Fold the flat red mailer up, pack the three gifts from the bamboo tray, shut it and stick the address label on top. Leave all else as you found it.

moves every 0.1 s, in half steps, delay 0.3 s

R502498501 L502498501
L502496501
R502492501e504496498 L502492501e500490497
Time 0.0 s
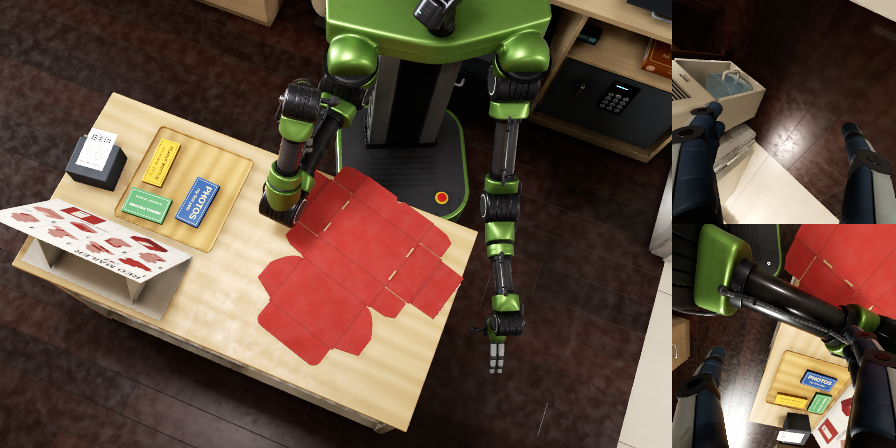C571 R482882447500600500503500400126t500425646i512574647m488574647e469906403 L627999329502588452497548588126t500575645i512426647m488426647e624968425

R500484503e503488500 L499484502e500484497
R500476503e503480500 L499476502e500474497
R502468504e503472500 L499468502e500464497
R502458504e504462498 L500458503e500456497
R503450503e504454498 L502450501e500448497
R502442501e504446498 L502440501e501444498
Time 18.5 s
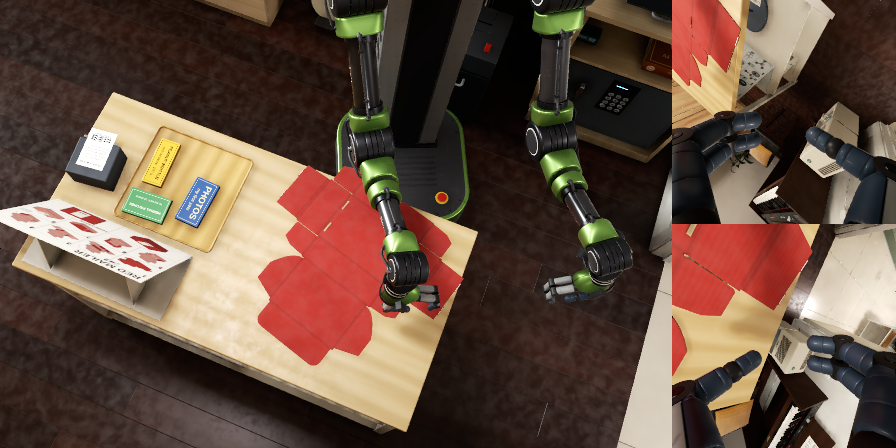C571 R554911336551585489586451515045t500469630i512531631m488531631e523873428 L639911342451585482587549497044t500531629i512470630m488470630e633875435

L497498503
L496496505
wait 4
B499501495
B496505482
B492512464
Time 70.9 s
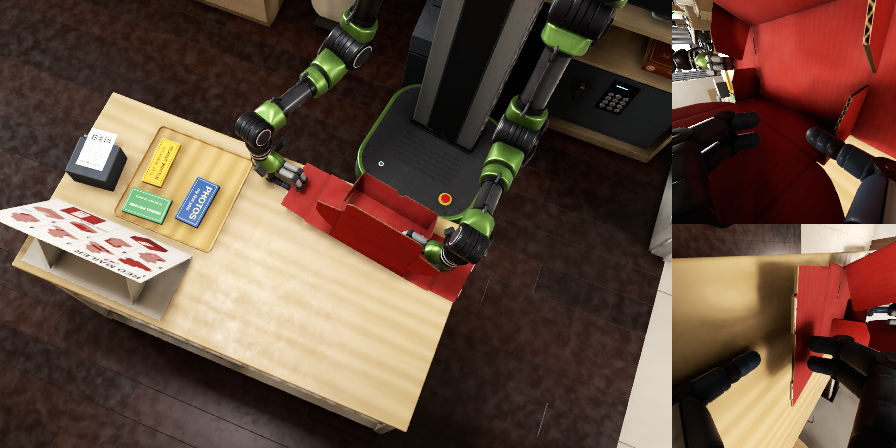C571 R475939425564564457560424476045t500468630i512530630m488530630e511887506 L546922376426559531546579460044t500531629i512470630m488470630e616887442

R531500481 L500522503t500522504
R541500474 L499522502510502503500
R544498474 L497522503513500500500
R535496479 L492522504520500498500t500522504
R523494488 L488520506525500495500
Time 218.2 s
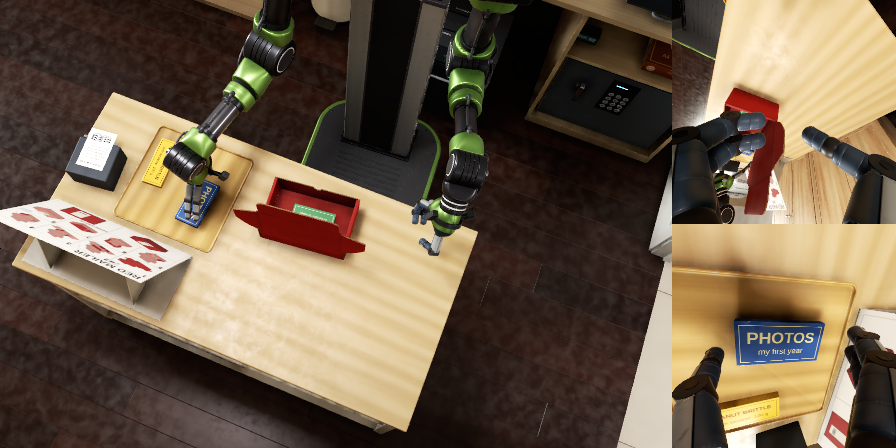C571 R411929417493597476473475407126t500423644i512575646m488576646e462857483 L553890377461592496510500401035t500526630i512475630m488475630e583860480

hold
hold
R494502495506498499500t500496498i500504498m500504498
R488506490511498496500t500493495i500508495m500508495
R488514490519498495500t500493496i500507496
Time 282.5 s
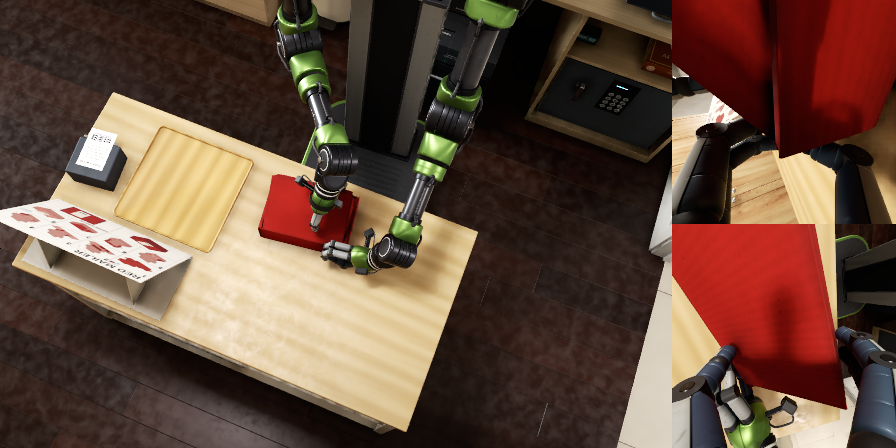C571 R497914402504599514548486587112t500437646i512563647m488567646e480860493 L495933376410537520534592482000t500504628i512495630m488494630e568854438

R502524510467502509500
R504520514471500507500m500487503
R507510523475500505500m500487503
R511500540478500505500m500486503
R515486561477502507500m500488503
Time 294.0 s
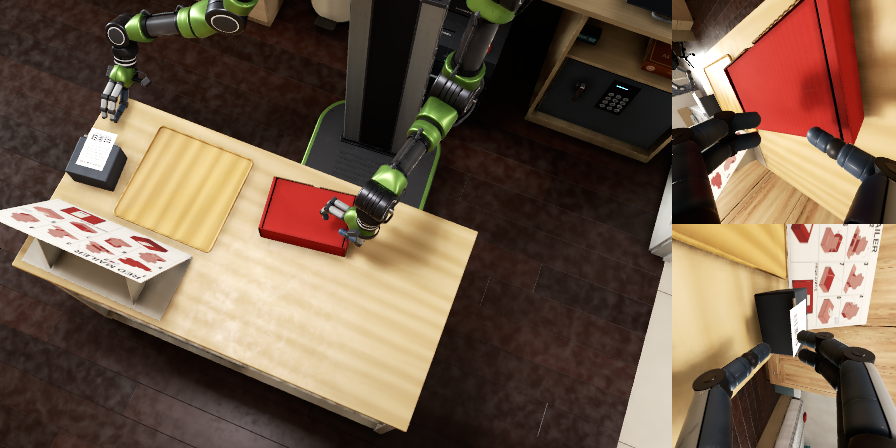C571 R347926474474534410490406467030t500476646i512523646m488523647e436851509 L501915392440576526555563445045t500531629i512470630m488470631e574859458

R473502432t500503500i500497500m500497500
R478502438t500506498i500496499m500495499 L502500501
R487502456t500511496i500492497m500491497
R493498474t500502500i500499500m500498500
Rt500496502i500502501m500502501
R501496496m500505502
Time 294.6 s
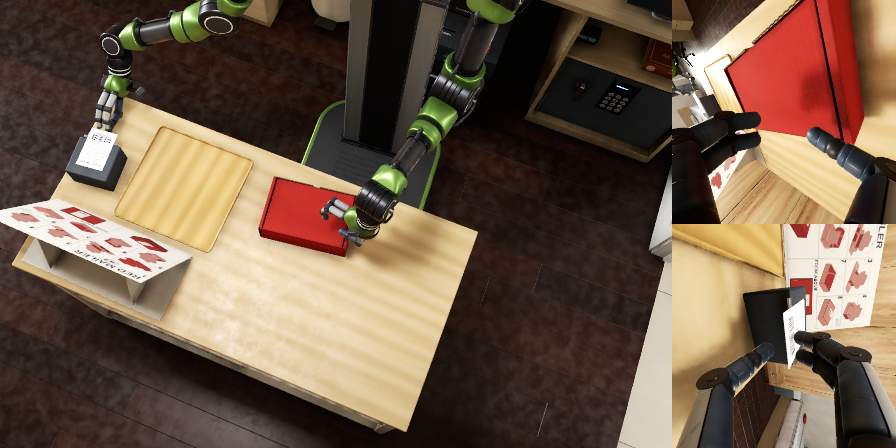C571 R343927465474534410490406467021t500481645i512519646m488519646e432849506 L501915392440576526555563445045t500531629i512470630m488470631e574859458

hold
hold
Rt500499500
Rt500504500i500497500m500496500
Rt500505500i500496500m500495500
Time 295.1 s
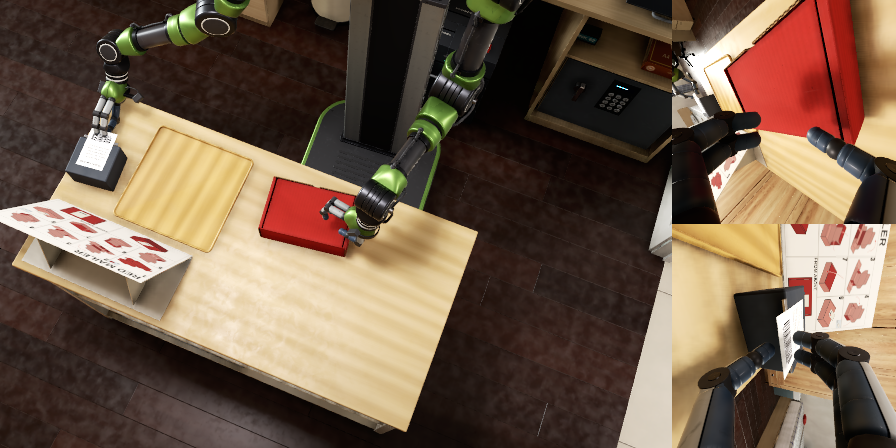C571 R342927462474534410490406467021t500481645i512518646m488519647e430848505 L501915392440576526555563445045t500531629i512470630m488470631e574859458

Rt500505500m500495500
Rt500505500i500496500m500495500
Rt500505500i500496500m500495500
Rt500505500i500496500m500495500
Rt500505500i500496500m500495500
Rt500505500i500496500m500495500
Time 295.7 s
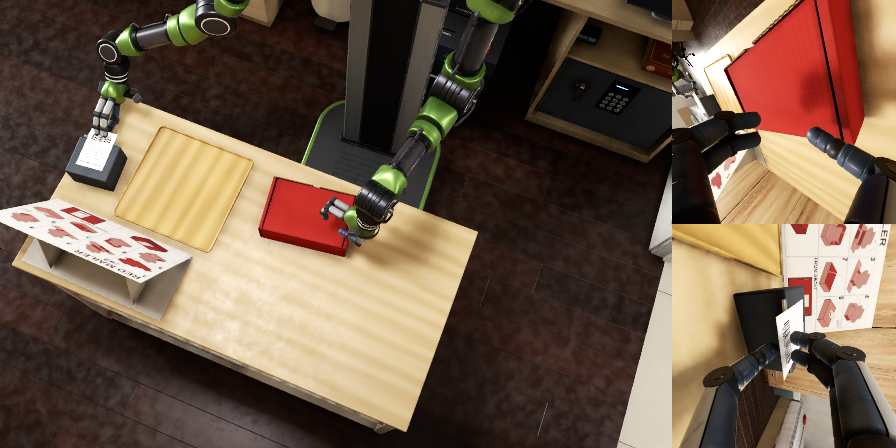C571 R342927462474534410490406467011t500486646i512515646m488514647e430848505 L501915392440576526555563445045t500531629i512470630m488470631e574859458

Rt500505500i500496500m500495500
Rt500501500i500496501m500499500
Ri500496500
Rt500504498i500499499m500496498
Rt500509496i500497498m500493497
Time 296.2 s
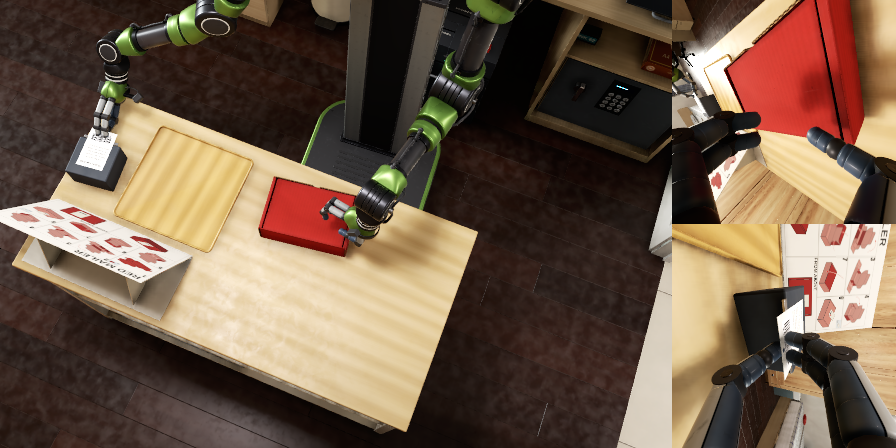C571 R342927462474534410490406467000t500492646i512509646m488508647e430848505 L501915392440576526555563445045t500531629i512470630m488470631e574859458

Rt500513494i500494496m500490496
Ri500492497m500489496
Ri500492497
Ri500492497
hold
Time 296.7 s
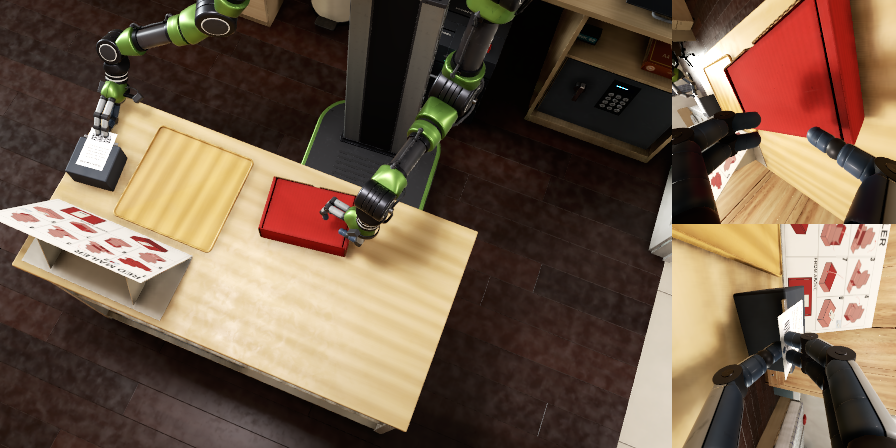C571 R342926462474534410491406467000t500493645i512508646m488508647e430848505 L501915392440576526555563445045t500531629i512470630m488470631e574859458

hold
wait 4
R503490500
R503480500
R503468497
R501462496
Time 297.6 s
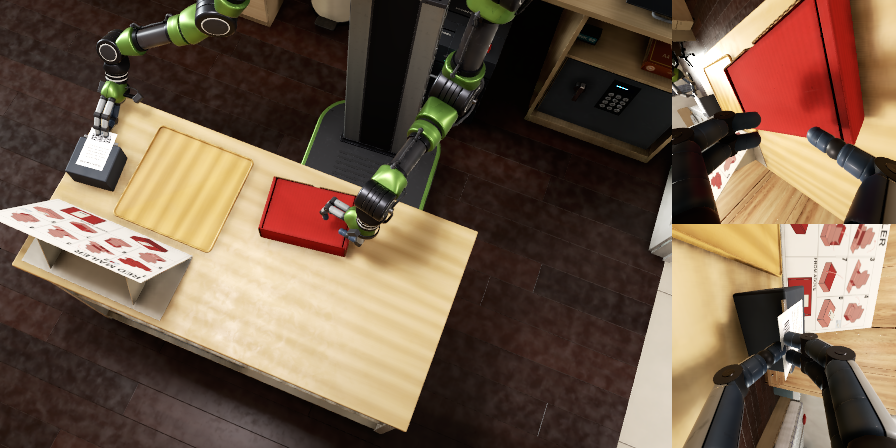C571 R342926462474534410491406468000t500494645i512508646m488508647e430848505 L501915392440576526555563445045t500531629i512470630m488470631e574859458

R501456493
R499452492
R499440492
R499426492
R499412494
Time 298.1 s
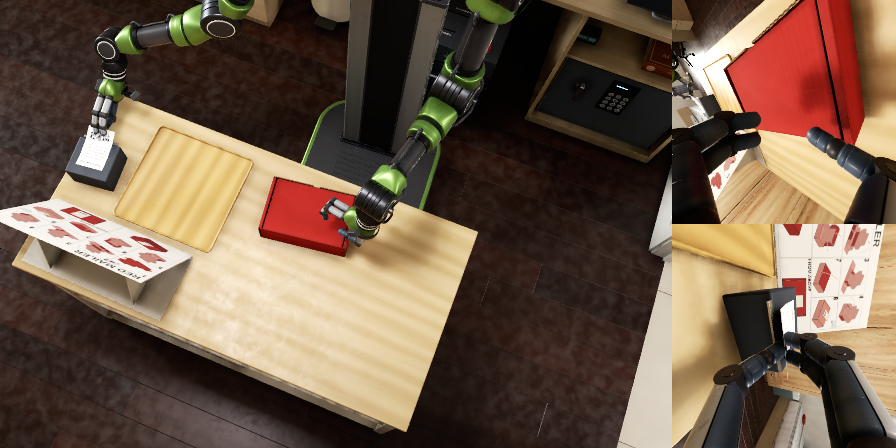C571 R342922461474534410490406467000t500494645i512507646m488507647e434850505 L500916392440576526555563445045t500531629i512470630m488470631e574859458

R503408497
R503430500
R504458501
hold
R502492501
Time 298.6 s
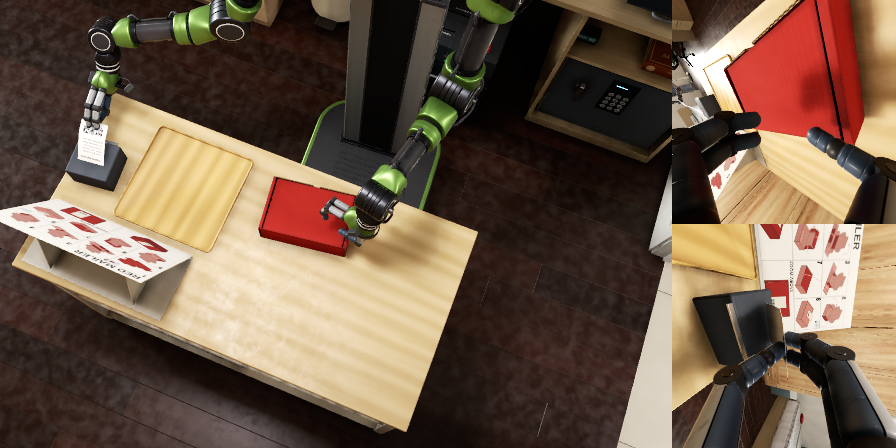C571 R341908459474534410490406467000t500494645i512507646m488507647e439852504 L501915392440576526555563445045t500531629i512470630m488470631e574859458

Rt500509496i500492496
hold
hold
hold
hold
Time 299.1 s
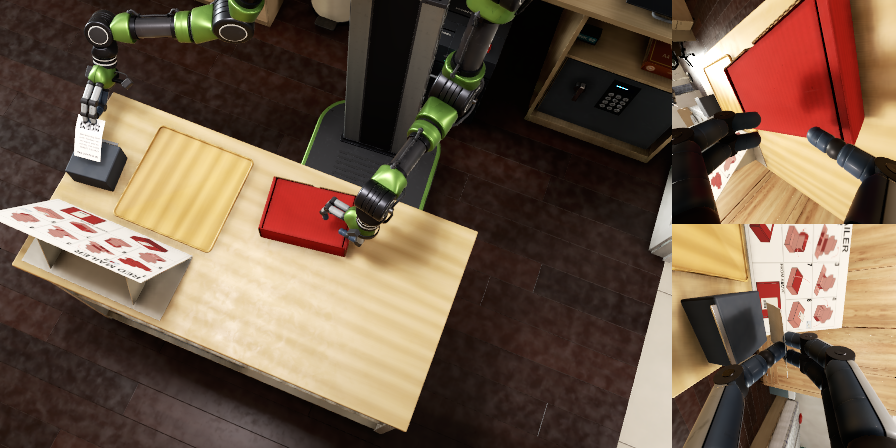C571 R342903459474534410490406467000t500494645i512507646m488507647e440853504 L501915392440576526555563445045t500531629i512470630m488470631e574859458

hold
hold
R543496466507500495500 L502498504
R587496431513500490500
R623496399518500484500 L502498504
R638496391520500482500
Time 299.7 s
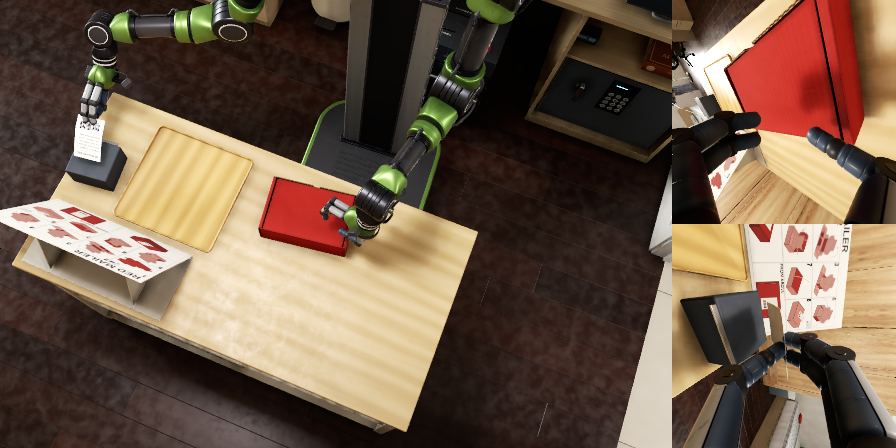C571 R342903459474534410490406467000t500494645i512507646m488507647e440853504 L501915392440576526555563445045t500531629i512470630m488470631e574859458

R642496389520500482500
R644498393520500482500
R649498400520500485500
R654496406520498488500
R661496417518498494500
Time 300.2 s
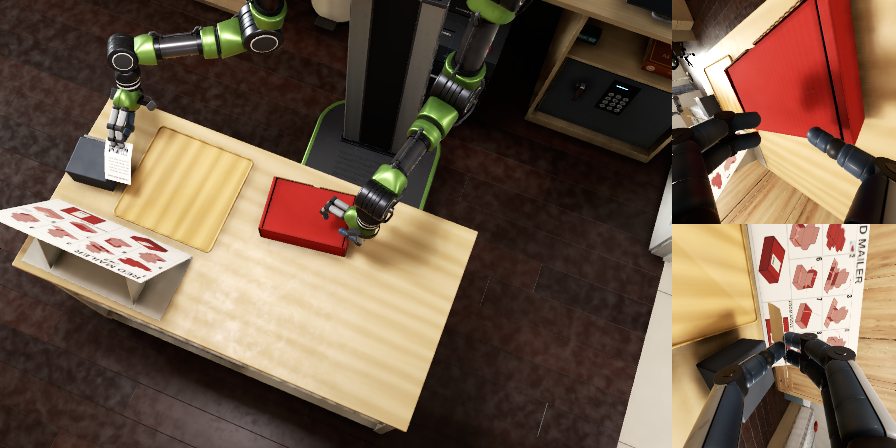C571 R364903440478547415481412456000t500494645i512507646m488507647e456858500 L501915392440576526555563445045t500531629i512470630m488470631e574859458

R666496426517498498500 L502500501
R671498438514498501500
R674496448515498504500
R677498461511498506500
R677498469505498509500
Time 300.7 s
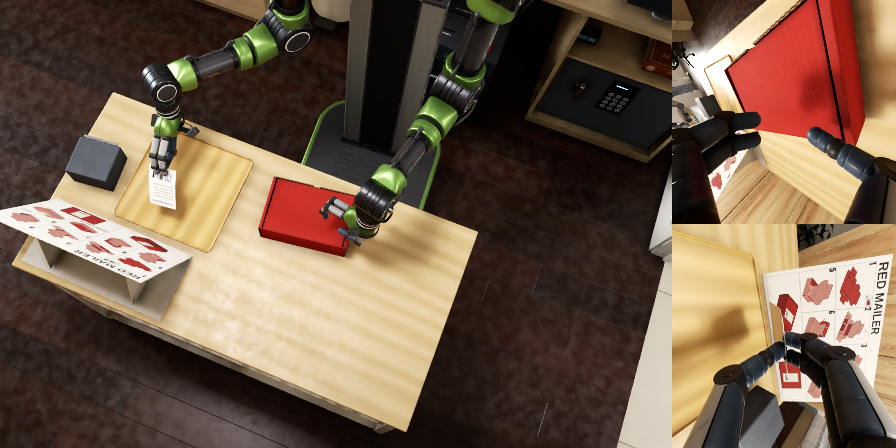C571 R394903423481560422476420445000t500494645i512507646m488507647e473860502 L500915393440576526555563445045t500531629i512470630m488470631e574859458

R681500480497496513500
R681498490490496515500
R681498500480494515500
R680498507473494514500t500508497i500491496m500490495
R678498513463492511500
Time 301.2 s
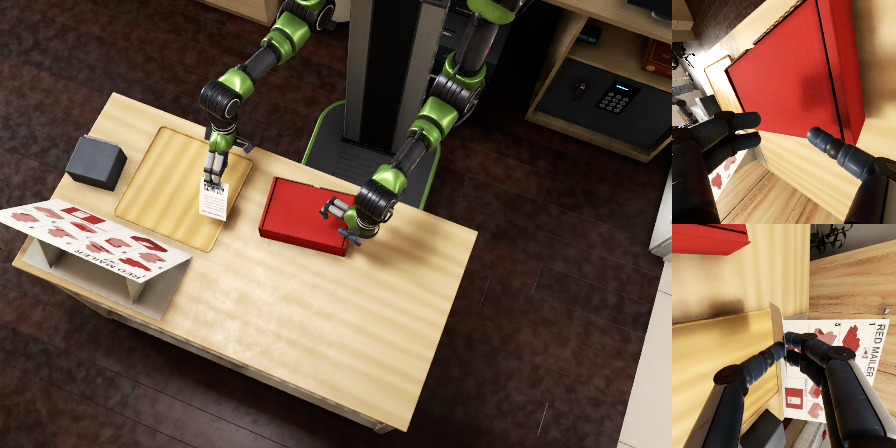C571 R425903416478563426480423440000t500494645i512507646m488507647e485859516 L500916392440576526555563445045t500531629i512470630m488470631e574859458

R676500515454490509500
R671514500458490504500
R661526479467492502500
R622526473480494499500
R575518478
